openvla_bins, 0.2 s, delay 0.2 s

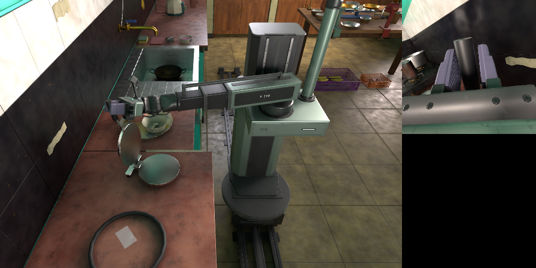R -321 -93 946, -69 13 -71, -71 -32 62, 27. Base. Camera 840, 0 -76 -65

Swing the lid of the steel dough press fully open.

120 128 131 126 133 122 73 128 128 128
